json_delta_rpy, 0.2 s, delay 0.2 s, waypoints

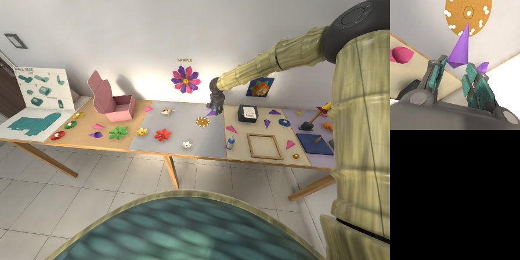R 853 48 867, 32 -6 -95, 74 64 21, 45. Base. Camera 127 19 1450, 65 16 -75, 25 -97 0

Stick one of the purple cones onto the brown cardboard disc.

{"arm": {"position": {"x": 3.3, "y": 3.8, "z": -13.3}, "rotation": {"roll": -0.4, "pitch": -0.6, "yaw": 1.5}, "grip": 0.38}}
